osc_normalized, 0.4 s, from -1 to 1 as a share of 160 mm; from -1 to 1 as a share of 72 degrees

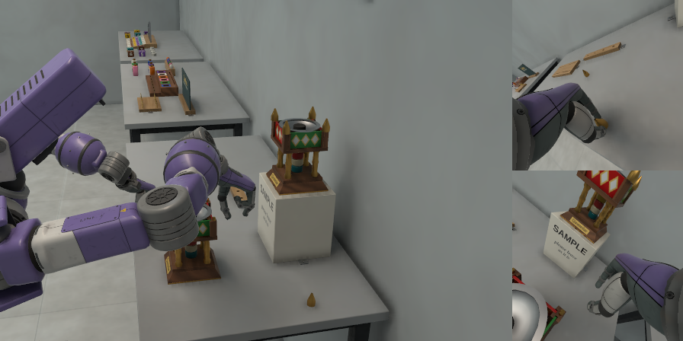R 612 -24 202, 0 0 -100, 100 -5 0, 17, tips 15 24 124, 16 69 125, 6 43 74, -10 40 66. L 470 374 29, 0 1 -100, -82 -57 0, 5, tips 15 -33 124, 16 -62 125, 6 -43 72, -10 -40 63. Base. Camera 159 -1123 833, 38 83 -40, 91 -41 2

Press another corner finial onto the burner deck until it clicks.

[0.324, -0.390, -0.256, 0.000, 0.000, 0.000, 0.65, 0.000, 0.000, 0.000, 0.000, 0.000, 0.000, 0.000, 0.000, 0.000, 0.000, 0.000, 0.000, 0.176, -0.163, 0.396, -0.001, -0.002, -0.039, 1.00, 0.000, 0.000, 0.000, 0.001, 0.006, -0.002, 0.001, -0.002, -0.028, 0.000, -0.003, -0.029, 0.000, 0.000, 0.000]
